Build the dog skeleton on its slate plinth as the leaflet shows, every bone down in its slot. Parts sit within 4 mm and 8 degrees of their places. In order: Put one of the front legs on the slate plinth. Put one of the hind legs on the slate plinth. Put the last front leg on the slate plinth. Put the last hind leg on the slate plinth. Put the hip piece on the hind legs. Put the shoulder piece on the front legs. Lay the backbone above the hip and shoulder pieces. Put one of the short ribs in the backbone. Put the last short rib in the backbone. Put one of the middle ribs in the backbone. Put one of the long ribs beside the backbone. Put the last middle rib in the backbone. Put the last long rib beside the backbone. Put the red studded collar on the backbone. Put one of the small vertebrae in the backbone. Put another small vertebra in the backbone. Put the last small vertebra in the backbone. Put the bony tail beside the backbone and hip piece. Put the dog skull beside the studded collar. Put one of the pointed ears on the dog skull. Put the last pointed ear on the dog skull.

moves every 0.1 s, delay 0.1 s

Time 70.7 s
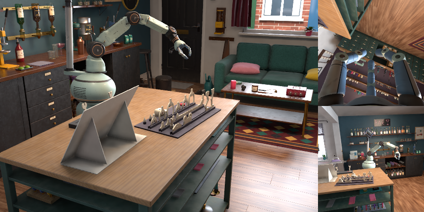C519 R559618910554570453565501576026t500479646i518510647m482511646e451546906

R522499533501494499500
R515499523500496500500
R508499512
R503500505500499499500
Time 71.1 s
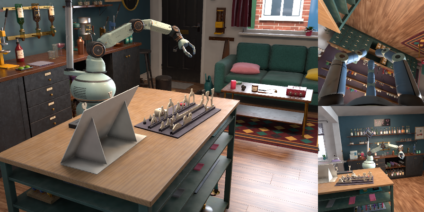C519 R569617924557571458558501581026t500479646i518510647m482511646e456560912

hold
R500500500
hold
B504500500
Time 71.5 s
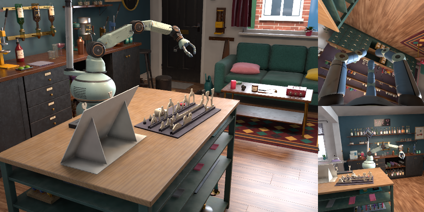C519 R569617926558570459558500582026t500479646i518510647m482511646e457561912

B516500500
B532499501
B545499501
B553499501
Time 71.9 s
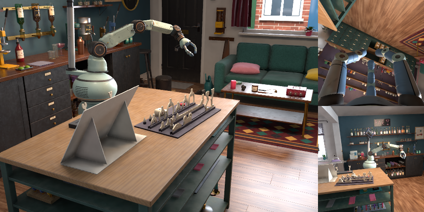C519 R575617936558570459557500582026t500479646i518510647m482511646e462561923

B553499501
B548499501
B536500501
B519500501
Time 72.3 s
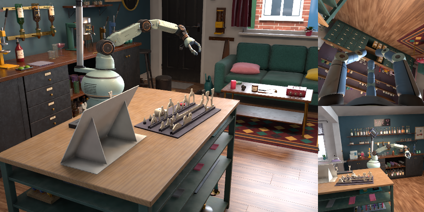C519 R585618956558570459557501582026t500479646i518510647m482511646e472561941

B506500499
B501500494
B504500487
B509500480
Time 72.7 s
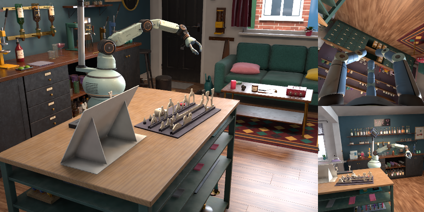C519 R586617953558570458559500581026t500479646i518510647m482511646e474561942

B514500473
B517500467
B520500461
B522499455
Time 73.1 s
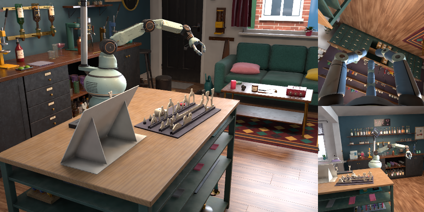C519 R593617944554570454565500576026t500479646i518510647m482511646e478561941

B525499448
B528499443
B530499439
B533499433
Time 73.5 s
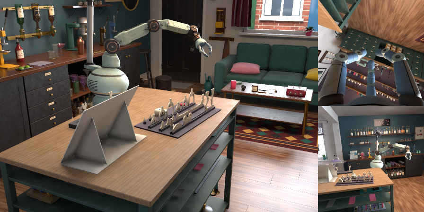C519 R603617922546570446576500565026t500479646i518510647m482511646e489561938

B534499429
B536498426
B537498424
B539498421
